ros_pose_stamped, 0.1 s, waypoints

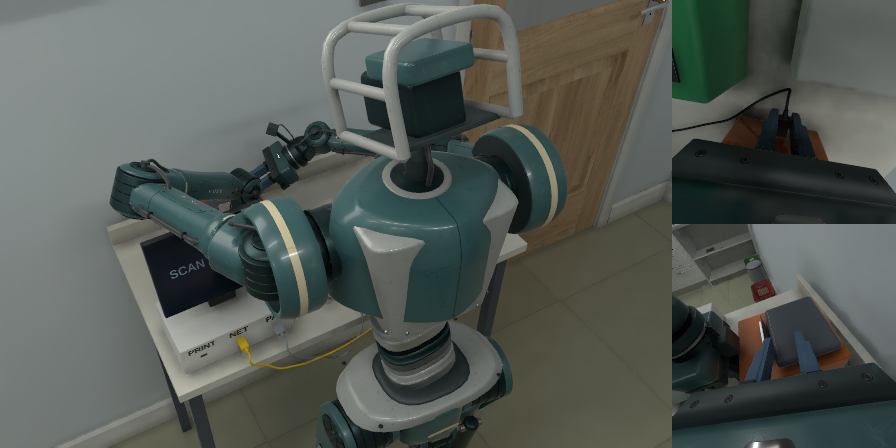R 574 113 145, 12 87 -48, 99 -13 0, 30. L 463 150 45, 3 0 -100, -2 100 -1, 17. Base. Camera -645 434 1182, 67 -30 -68, -42 -91 -2
right_pose: {position: {x: 0.5739, y: 0.1127, z: 0.1445}, orientation: {x: -0.648, y: -0.566, z: -0.384, w: 0.335}}
right_gripper: {position: 0.0299}
left_pose: {position: {x: 0.4625, y: 0.1505, z: 0.0452}, orientation: {x: -0.008, y: 1.000, z: -0.002, w: 0.017}}
left_gripper: {position: 0.0169}
base: {forward: 0.0000, left: 0.0000, turn_left: 0.000}

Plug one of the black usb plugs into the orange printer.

right_pose: {position: {x: 0.5739, y: 0.1128, z: 0.1371}, orientation: {x: -0.653, y: -0.565, z: -0.381, w: 0.330}}
left_pose: {position: {x: 0.4656, y: 0.1505, z: 0.0451}, orientation: {x: -0.008, y: 1.000, z: -0.001, w: 0.014}}
left_gripper: {position: 0.0000}
base: {forward: 0.0005, left: 0.0003, turn_left: -0.001}
